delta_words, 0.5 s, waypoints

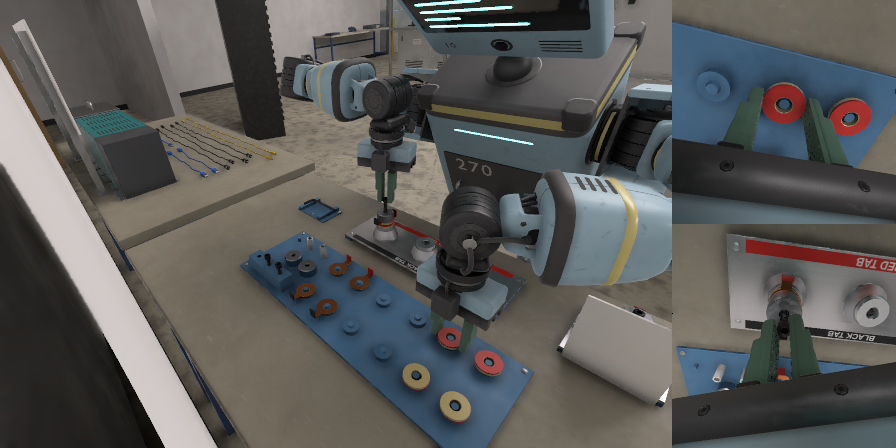R 84 352 649, 0 100 1, 89 1 -46, 12. L 148 439 344, 1 100 0, 68 0 -73, 37. Base. Camera 1347, -4 54 84, 100 7 0

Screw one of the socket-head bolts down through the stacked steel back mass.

R down 23 tipaway 0 close 12 L right 0 tipaway 0 close 5 B500500500
